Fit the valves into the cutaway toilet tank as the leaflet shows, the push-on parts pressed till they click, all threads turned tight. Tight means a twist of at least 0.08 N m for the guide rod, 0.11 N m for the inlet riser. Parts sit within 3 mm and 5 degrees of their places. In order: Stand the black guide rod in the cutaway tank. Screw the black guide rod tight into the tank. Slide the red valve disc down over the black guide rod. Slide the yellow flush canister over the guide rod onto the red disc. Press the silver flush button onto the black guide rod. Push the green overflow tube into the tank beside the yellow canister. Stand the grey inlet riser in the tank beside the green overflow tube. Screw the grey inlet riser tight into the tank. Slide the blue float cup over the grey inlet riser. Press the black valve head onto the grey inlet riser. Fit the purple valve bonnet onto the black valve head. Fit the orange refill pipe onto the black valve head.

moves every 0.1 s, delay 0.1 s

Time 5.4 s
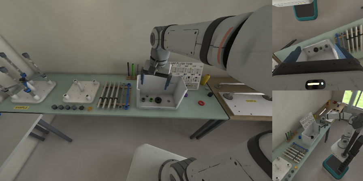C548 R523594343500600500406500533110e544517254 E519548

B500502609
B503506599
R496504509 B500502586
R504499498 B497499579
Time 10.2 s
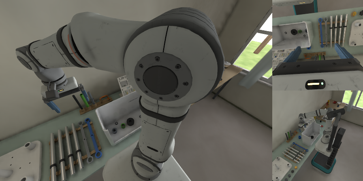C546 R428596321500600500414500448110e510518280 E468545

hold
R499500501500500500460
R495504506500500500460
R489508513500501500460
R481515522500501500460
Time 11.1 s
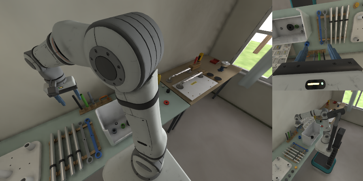C546 R416605335501600500414500449059e495520288 E468545

R469523536
R470523536
R470523535
R469522535
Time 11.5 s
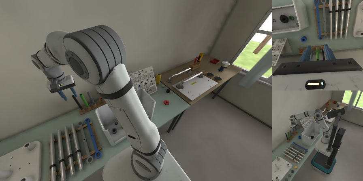C546 R403615351501600500414500449042e479526300 E468545

R469523535500499501500
R469523535500498501500
R470523536
R470523536501499500500
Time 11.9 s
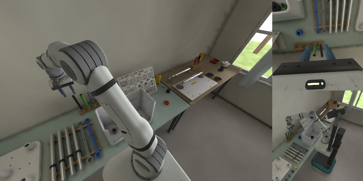C546 R390625366500600499415500448042e465537312 E468545

R469523535501498500500
R469522535
R470523535500498501500
R473527532500498501500
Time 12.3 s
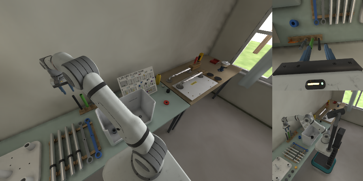C546 R376636383500600499416500446042e448559327 E468545

R477530526500497501500
R486527516
R494521507501499500500
R499511501501499500500
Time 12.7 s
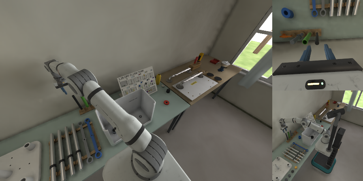C546 R370648391500600499417500444042e442574334 E468545

hold
hold
R500499500
hold
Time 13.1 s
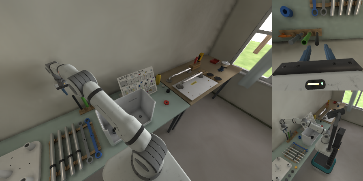C546 R369649391500600500418500443042e442574334 E468545

R500501500
R501507500
R501513500
R501518500
R501521500
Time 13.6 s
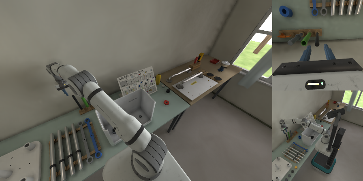C546 R369652391500600500418500443042e441575334 E468545

R501521501
R500521501
R500520500
R500516499
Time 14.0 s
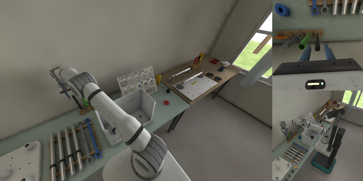C546 R370662391500600500418500443042e440579335 E468545

R500508499
R500503500
hold
R500500500501500500460
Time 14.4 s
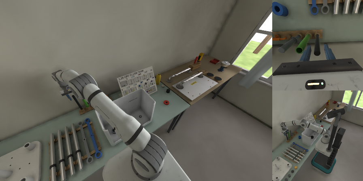C546 R370665391500600500418500443042e440580335 E468545

R501499500501500500460
R501499499500500500460
R500499500500500500460
hold
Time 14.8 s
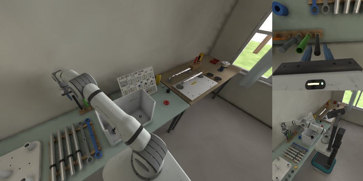C546 R370665391500600500418500443027e440579335 E468545

R500500500
hold
hold
hold
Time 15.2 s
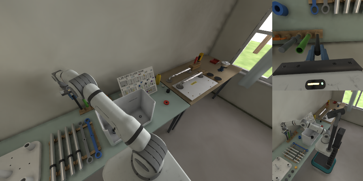C546 R370665391500600501418500443017e440579335 E468545

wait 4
R501500500
hold
hold
hold
R500490500
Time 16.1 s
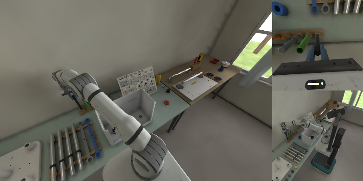C546 R370665391500600501418500443017e440579335 E468545

R500478500
R501464499
R503455498
R510451495500499500500
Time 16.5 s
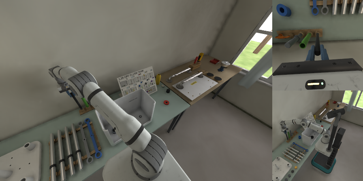C546 R370655391500600501418501443017e441576334 E468545

R520451491
R530454487499499500500
R536458484
R539461483
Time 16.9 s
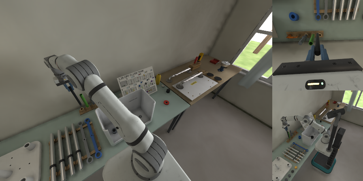C546 R381632386500600500419500442017e452555327 E468545

R539462482
R539462482
R539462482
R539462482
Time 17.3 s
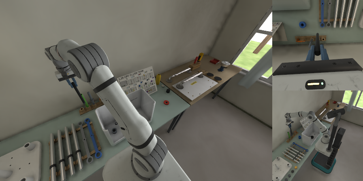C546 R396618379500600500419500442017e463541320 E468545

R538462482
R538462483
R539462483
R539462483500501500500
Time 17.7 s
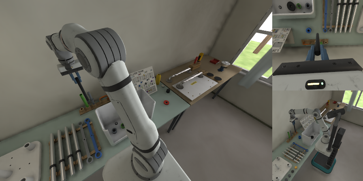C546 R412602371500600500419500442017e478529310 E468545

R540463482
R541466482500502499500
R544469483500502499500
R547475483500502500500
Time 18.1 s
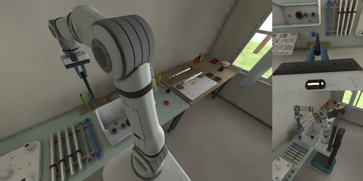C546 R429587364500600500417500444017e493522298 E468545

R550481483500503500500
R552492484499505499500
R551505487499506499500
R548520491500506499500
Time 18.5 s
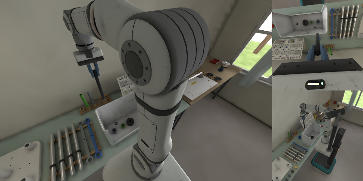C546 R453582356500600500414499449017e510518282 E468545

R544531495500506500500
R537541498500506500500
R531546501500505499500
R525549503500505499500
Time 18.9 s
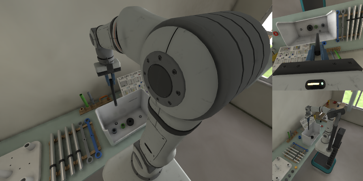C546 R468595354499600500410499456017e515518275 E468545

R522551503500505500500
R519553504500504500500
R517553505501504499500
R516553506501504499500
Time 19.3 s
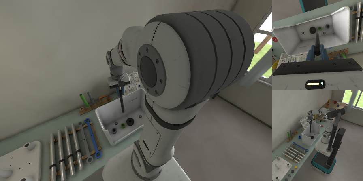C546 R478620356500600500407500462017e512518280 E468545

R516552506500504500500
R515552506500503500500
R514549505500503500500
R512539504500503500500
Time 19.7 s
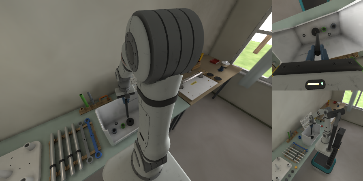C546 R484640358500600500406500466017e508519290 E468545

R509526502
R504513501501501500500
R501504500
hold
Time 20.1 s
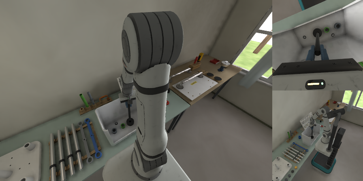C546 R487650359500600500405500469017e506520300 E468545

hold
hold
hold
R499499500
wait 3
R501506500
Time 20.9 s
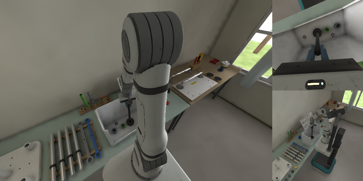C546 R487650359500600500405500469017e506520300 E468545

R501512500
R501516501
R501516501
R501514500
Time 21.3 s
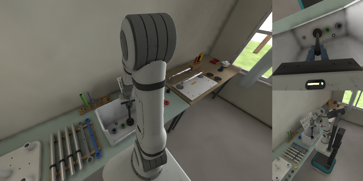C546 R487655359500600500405500469017e505521304 E468545

R500510500
R500509500
R500509500
R500509500
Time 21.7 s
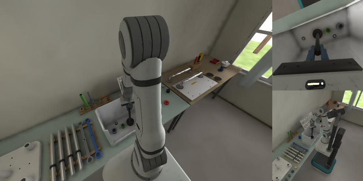C546 R487660359500600500405500469017e503523309 E468545

R500508500500504500500
R500504500500523500500
R500502500500543500500
R500502500500553500500
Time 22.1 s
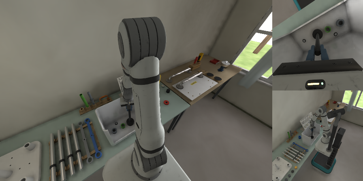C546 R487662359500600500400500491017e502524312 E468545

R500502500500556500500
R500502500500556500500
R500502500500556500500
R500502500500556500500
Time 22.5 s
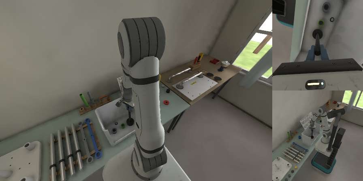C546 R487663359500600500431500573017e502524312 E468545

R500502500500556501500
R500502500500556501500
R500502500500556500500
R500502500500556501500
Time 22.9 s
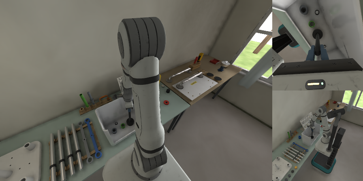C546 R487663359500600500496500600017e502524312 E468545

R500502500500556501500
R500502500500556500500
R500502500500553500500
R500502500500534500500
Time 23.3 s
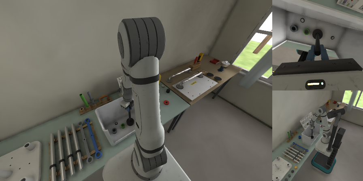C546 R487663359500600500575500566017e502524312 E468545

hold
hold
R500501500500501500500
hold
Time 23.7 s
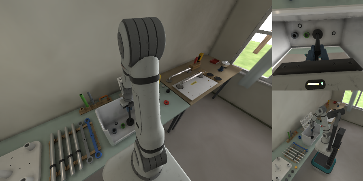C546 R487663359500600500582500557017e502524312 E468545

hold
R500500500500500500510
R500500500500496500500
R500499500500477500500
R500499500500457500500
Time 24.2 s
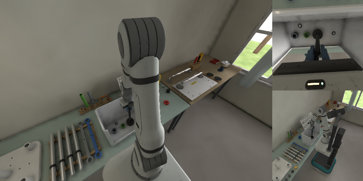C546 R487663359500600500581500558025e502524312 E468545

R500500500500447501500
R500500500500445501500
R500500500500445500500
R500500500500444500500
